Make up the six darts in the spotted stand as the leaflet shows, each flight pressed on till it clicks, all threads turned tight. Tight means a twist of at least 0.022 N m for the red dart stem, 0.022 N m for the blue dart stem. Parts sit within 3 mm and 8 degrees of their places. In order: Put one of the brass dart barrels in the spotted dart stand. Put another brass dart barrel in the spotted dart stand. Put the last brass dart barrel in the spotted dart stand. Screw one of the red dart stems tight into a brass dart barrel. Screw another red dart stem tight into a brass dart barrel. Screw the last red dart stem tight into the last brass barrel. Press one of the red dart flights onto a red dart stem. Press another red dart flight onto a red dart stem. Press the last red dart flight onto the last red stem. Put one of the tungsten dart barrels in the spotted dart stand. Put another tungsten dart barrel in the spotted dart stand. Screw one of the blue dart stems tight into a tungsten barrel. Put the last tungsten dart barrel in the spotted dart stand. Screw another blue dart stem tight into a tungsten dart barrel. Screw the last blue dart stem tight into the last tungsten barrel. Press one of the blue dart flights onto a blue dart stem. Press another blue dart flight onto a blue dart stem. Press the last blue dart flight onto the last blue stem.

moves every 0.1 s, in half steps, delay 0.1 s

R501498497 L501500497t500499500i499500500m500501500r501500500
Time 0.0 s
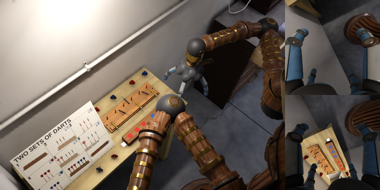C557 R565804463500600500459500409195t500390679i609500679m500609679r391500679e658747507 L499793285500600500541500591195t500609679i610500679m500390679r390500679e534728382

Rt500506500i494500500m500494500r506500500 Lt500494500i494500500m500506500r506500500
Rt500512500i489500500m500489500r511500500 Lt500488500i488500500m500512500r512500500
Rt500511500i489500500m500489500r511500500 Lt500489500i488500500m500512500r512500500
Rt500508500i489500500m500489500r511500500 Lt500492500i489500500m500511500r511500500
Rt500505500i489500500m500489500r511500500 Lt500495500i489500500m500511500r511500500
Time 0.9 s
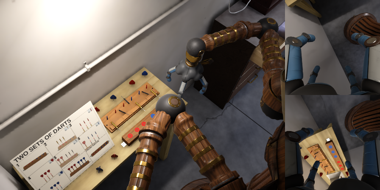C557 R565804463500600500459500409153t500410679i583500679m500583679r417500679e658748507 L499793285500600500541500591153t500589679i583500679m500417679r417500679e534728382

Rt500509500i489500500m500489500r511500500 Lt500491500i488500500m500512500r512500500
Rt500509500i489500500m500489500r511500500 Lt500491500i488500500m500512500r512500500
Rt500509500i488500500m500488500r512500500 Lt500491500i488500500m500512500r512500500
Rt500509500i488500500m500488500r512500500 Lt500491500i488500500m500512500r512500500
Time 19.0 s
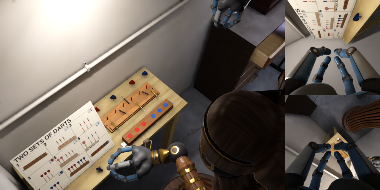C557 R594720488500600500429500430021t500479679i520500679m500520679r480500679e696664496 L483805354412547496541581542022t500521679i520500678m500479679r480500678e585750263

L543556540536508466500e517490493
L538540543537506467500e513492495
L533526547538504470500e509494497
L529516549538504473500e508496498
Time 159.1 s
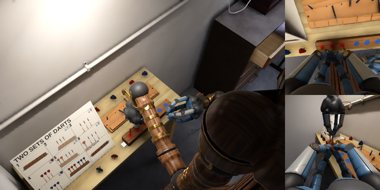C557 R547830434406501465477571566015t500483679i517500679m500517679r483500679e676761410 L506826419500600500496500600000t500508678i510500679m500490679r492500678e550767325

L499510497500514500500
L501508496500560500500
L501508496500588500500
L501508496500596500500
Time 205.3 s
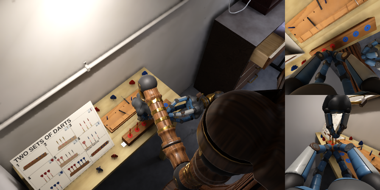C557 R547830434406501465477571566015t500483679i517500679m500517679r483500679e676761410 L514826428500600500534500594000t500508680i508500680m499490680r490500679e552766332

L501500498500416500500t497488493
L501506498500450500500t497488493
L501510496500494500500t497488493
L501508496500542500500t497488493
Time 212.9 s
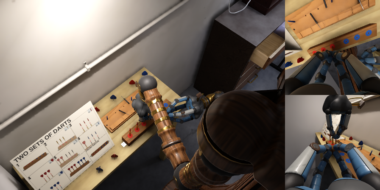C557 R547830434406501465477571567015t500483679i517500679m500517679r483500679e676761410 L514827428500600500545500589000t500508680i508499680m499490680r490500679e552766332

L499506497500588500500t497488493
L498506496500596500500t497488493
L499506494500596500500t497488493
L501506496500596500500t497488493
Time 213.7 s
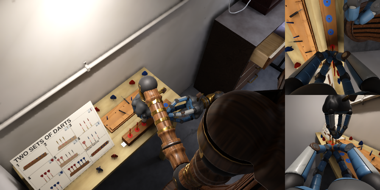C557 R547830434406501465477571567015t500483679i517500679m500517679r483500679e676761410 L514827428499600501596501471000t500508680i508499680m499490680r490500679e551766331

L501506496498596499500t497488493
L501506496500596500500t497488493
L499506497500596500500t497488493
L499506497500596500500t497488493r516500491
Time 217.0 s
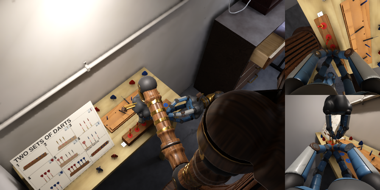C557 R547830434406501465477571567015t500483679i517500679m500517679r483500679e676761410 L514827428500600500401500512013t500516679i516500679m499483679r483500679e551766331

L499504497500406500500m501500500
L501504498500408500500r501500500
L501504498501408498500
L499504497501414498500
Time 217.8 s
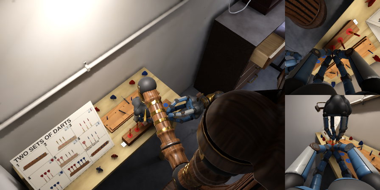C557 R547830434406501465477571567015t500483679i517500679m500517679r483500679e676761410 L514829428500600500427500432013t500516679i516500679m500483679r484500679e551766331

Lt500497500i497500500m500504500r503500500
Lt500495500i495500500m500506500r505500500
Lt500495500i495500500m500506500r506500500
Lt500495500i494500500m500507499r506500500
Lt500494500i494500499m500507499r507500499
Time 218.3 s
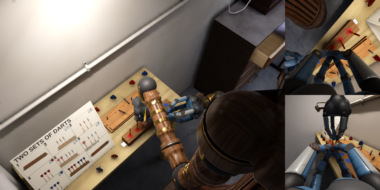C557 R547830434406501465477571566015t500483679i517500679m500517679r483500679e676761410 L514829428500600500426500432005t500512679i513500680m500488680r488500680e551766331

Lt500497499i496500498m500504498r503500498
Lt500495496i493500495m500509494r508500494
Lt500492494i488500492m500514491r513500491
Li489500493m500513492r512500493
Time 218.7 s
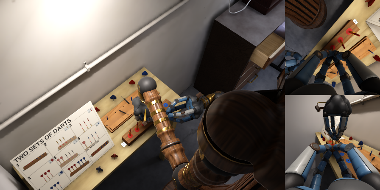C557 R547830434406501465477571566015t500483679i517500679m500517679r483500679e676761410 L514829428500600500426500432001t500510679i511500679m500490680r490500679e551766331

Li490500494m500512493
Lt500493496
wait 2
L499508497
L500514500500508500500
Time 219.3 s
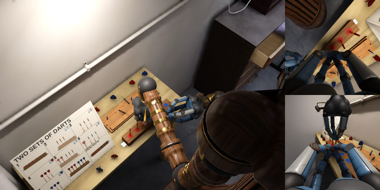C557 R547830434406501465477571567015t500483679i517500679m500517679r483500679e676761410 L514829428500600500426500432000t500510679i510500679m500490679r490500679e551766331

L501512498500540500500
L499512497500574500500t500491495i488500494m500513492r513500493
L499512494500592500500t500490494i487500493m500515491r514500492
L499512494500596500500i486501492m501516491r515499491
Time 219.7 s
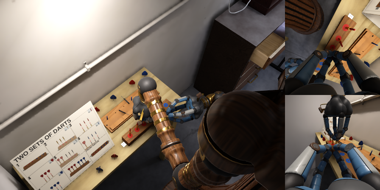C557 R547830434406501465476571567015t500483679i517500679m500517679r483500679e676761410 L514829428500600500406500465000t500510679i510499679m499490679r490501679e551766331

L501512496500588500500t500490494
L501510496500554500500i487503493r515498491
L501510496500520500500m503516491r515497491
hold
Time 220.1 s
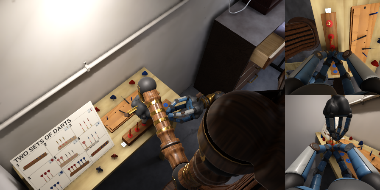C557 R547830434406501465477571567015t500483679i517500679m500517679r483500679e676761410 L514830429500600500401500515000t500510678i509498678m497491679r490502679e551766331

Li488505493m505516491r515495491
hold
Re494504488
Re489506478
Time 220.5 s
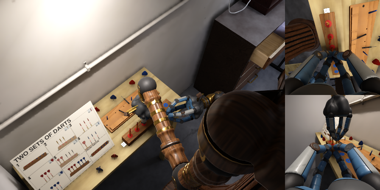C557 R547830434406501465477571567015t500483679i517500679m500517679r483500679e676761409 L514830429500600500401500515000t500510678i509498678m497491679r490502679e551766331

Re485506475
Re484506477 Li488506493m505516490r515494491
Re484506477
Re484506477
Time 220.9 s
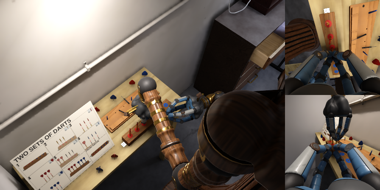C557 R547830434406501466477571567015t500483679i517500679m500517679r483500679e672763403 L514830429500600500401500515000t500510678i509498678m497491679r490502679e551766331

Re483506479 Lt499490494i488507493m506515491r515494491
Re483506479
Re483504479
Re484504481
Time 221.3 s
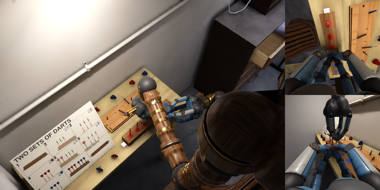C557 R547830434406501466477571567015t500483679i517500679m500517679r483500679e669764399 L514830429500600500401500515000t500510678i509499678m498491679r490502679e551766331

Re483504483 Lt499489494i488507493m507515491r515493491
Re483504483
hold
hold
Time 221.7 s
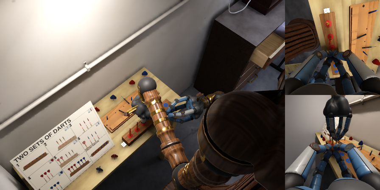C557 R547830434406501466477571567015t500483679i517500679m500517679r483500679e666764395 L514830429500600500401500515000t500510679i510499678m498491679r490501679e551766331

hold
Lt499489494i488508493r515492491
Lt499489494m507516491
Lt499489494
Lt499491495i489504494m504514492r513496493
L499506494t500496498i495503498m503506497r506497497
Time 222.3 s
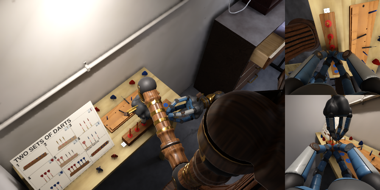C557 R547830434406501465477571567015t500483679i517500679m500517679r483500679e666764396 L514829429500600500401500515000t500510679i510499679m498490679r490501679e551766331

L499500494t500501500i501500500m500500499r499500500
L499500494t500501500m500499500
L501500496t500502499i502501499m500499499r499500499
Lt500502500i502501500m500498500r498500500
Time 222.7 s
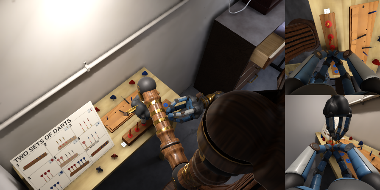C557 R547830434406501465477571567015t500483679i517500679m500517679r483500679e666765395 L514829428500600500401500515004t500512679i511499679m498489679r488501679e551766331

Lt500504500i505501500m501495500r495499500
Lt500504500m501494500r495499500
Lm502496500
hold
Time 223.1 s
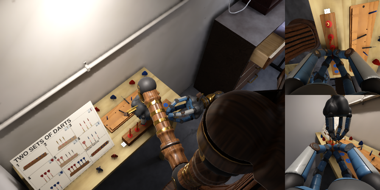C557 R547830434406501465477571567015t500483679i517500679m500517679r483500679e666764395 L514829428500600500401500516013t500516679i516500679m499484679r484500679e551766331

L500488500t500505500i505500500m501496500r496500500
L500474500
L491460489502492501500t500503500
L479452471502484501500
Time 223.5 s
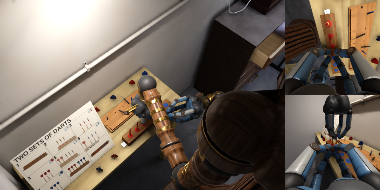C557 R547830434406501465477571567015t500483679i517500679m500517679r483500679e666764395 L513824428500600501401500513021t500521679i520500678m500480679r480500679e550766331

L458460444500470500500
L438474421498456499500
L425488404498448499500
L423496400500446500500
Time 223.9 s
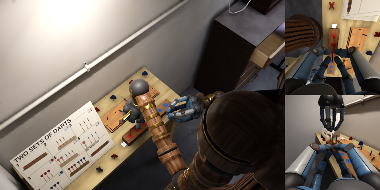C557 R547830434406501465476571567015t500483679i517500679m500517679r483500679e666764395 L501818413500600501401500483022t500521679i521500679m500480679r480500679e550767322

L422506402500444500500
L425514404498444499500
L434536416497446501500e497500466
L445562428499448502500
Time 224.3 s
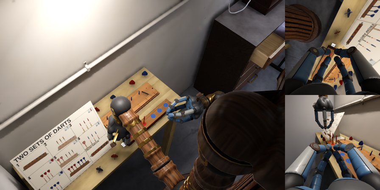C557 R547830434406502465477571567015t500483679i517500679m500517679r483500679e666764396 L484822393500600500417500444022t500521679i521500679m500480679r480500679e550767313

L460568448499456502500
L471562461499468502500
L486546481501482503500
L498530492
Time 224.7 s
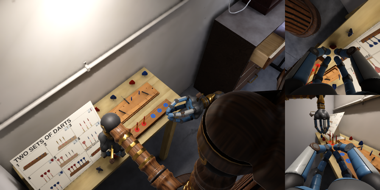C557 R547830434406502465477571567015t500483679i517500679m500517679r483500679e666764396 L477835384500600500434500425022t500521679i521500679m500480679r480500679e550767310

L503514499
L503504499
hold
hold
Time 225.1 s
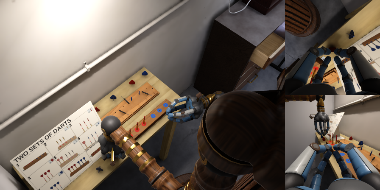C557 R547830434406502465477571567015t500483679i517500679m500517679r483500679e666764396 L477837384499600500434500425022t500521679i521500679m500480679r480500679e550767309

hold
hold
hold
L502500501
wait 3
L501510498501500498500
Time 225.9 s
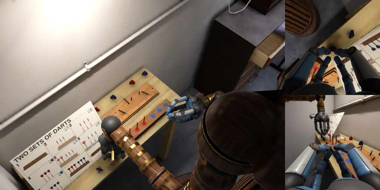C557 R547830434406502465477571567015t500483679i517500679m500517679r483500679e666764396 L477838385499600500434500425022t500521679i521500679m500480679r480500679e550767310

L503524499
L503534499
L503538499
L501532498
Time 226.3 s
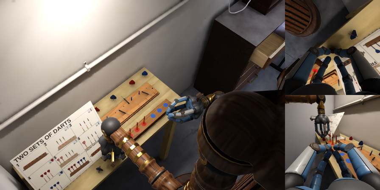C557 R547830434406502465477571567015t500483679i517500679m500517679r483500679e666764395 L478843385500600500434500425022t500521679i521500679m500480679r480500679e550767310

L501520498
L501508498
L501502498
hold
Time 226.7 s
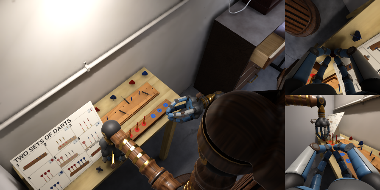C557 R547830434406502465477571567015t500483679i517500679m500517679r483500679e666764396 L478848385500600500434500425022t500521679i521500679m500480679r480500679e550767311

hold
Lt500498500i498500500m500503500r503500500
Lt500495500i496500500m500505500r505500500
Li495500500m500505500
Lt500495500i495500500m500506500r505500500
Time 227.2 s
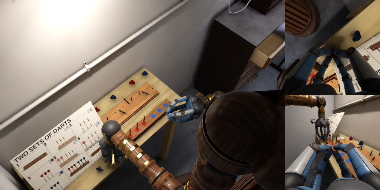C557 R547830434406502465477571567015t500483679i517500679m500517679r483500679e666764396 L478848385500600500434500425014t500517679i518500679m500483679r484500679e550767311

Lt500495500i495500500m500506500r505500500
Lt500495500i495500500m500506500r505500500
Lt500500499i495500500m500502499r506500500
Lt500498499i497500499m500505498r504500498
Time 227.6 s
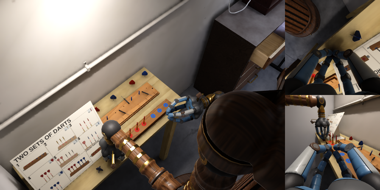C557 R547830434406502465477571567015t500483679i517500679m500517679r483500679e666764396 L478847385500600500434500425007t500514680i514500680m500487680r487500680e550767311

Lt500494497i493500496m500509495r508500495
Lt500493497i492500495m500510495r508499494
hold
hold
R491490496511496505500t500497500i503500500m500504500r496500500 L501486498r508500495
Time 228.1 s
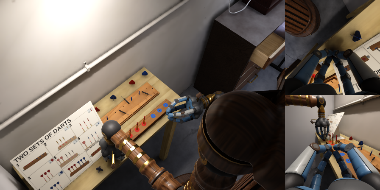C557 R547830434406502465477571567015t500483679i517500679m500517679r483500679e666764396 L478848385500600500434500425005t500512679i513500679m500488680r488500679e550767311

R476480496526492511500 L505470496501498498500t500495497
R452462496547486523500r497500500 L521460490510492490500
R433446495567478534500t500499500 L539454483519486479500
R418434492580472543500 L556450476530478464500
